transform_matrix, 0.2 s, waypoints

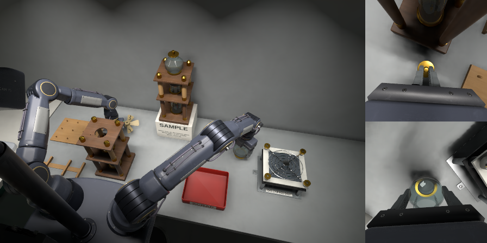R 522 -562 858, 0 0 -100, -61 -79 0, 81. L 479 113 829, -33 -10 -94, -31 95 0, 13. Base. Camera -193 -427 1887, 63 15 -77, 21 -98 -2
right matrix: 0.792 -0.611 0.000 0.522 -0.611 -0.792 0.000 -0.562 0.000 0.000 -1.000 0.858; gripper: 0.081
left matrix: -0.893 -0.308 -0.329 0.479 -0.290 0.951 -0.103 0.113 0.345 0.003 -0.939 0.829; gripper: 0.013
base: 0.000 0.000 0.000

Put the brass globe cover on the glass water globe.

right matrix: 0.792 -0.610 0.003 0.519 -0.610 -0.792 0.000 -0.552 0.002 -0.002 -1.000 0.898; gripper: 0.071
left matrix: -0.893 -0.313 -0.324 0.479 -0.297 0.950 -0.100 0.113 0.339 0.007 -0.941 0.869; gripper: 0.000
